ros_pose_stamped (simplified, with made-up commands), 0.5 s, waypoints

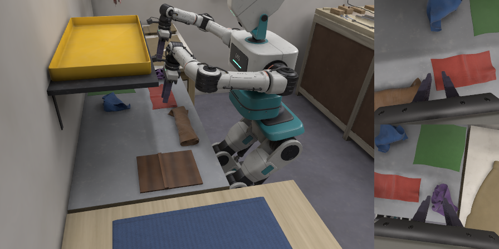R 449 -407 133, 20 0 -98, -2 -100 0, 40. L 472 -81 55, 20 -9 -98, -2 -100 9, 33. Base. Camera 657 1172 756, -19 -80 -56, -97 22 1
right_pose: {position: {x: 0.4495, y: -0.4073, z: 0.1328}, orientation: {x: -0.995, y: 0.009, z: -0.103, w: 0.001}}
right_gripper: {position: 0.0397}
left_pose: {position: {x: 0.4719, y: -0.0809, z: 0.0545}, orientation: {x: 0.994, y: -0.005, z: 0.102, w: 0.045}}
left_gripper: {position: 0.0334}
base: {forward: 0.0000, left: 0.0000, turn_left: 0.000}

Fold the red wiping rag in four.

right_pose: {position: {x: 0.4495, y: -0.4071, z: 0.1328}, orientation: {x: -0.995, y: 0.009, z: -0.103, w: 0.001}}
left_pose: {position: {x: 0.4712, y: -0.0817, z: 0.0115}, orientation: {x: 0.999, y: -0.010, z: 0.017, w: 0.042}}
